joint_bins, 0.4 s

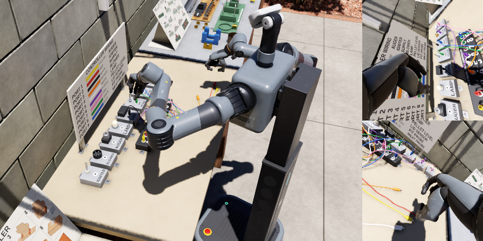R joints -29 55 11 141 47 -63 15, 415 -333 151, 2 2 -100, 97 24 2, 14, tips 17 25 107, 26 66 109, 6 44 75, -13 40 67. L joints 47 77 -51 131 48 -59 25, 566 179 255, 26 25 -93, -75 66 -3, 29, tips 17 -23 124, 25 -68 125, 6 -69 125, -13 -40 66. Torso joints 744. Base. Camera -343 1288 1361, 38 -64 -66, -85 -53 3

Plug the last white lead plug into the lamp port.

93 106 128 116 111 159 107 10 128 132 127 128 124 127 128 128 126 128 128 126 139 122 123 135 112 118 112 41 129 123 127 128 130 128 128 129 128 128 128 128 128 128 128 128
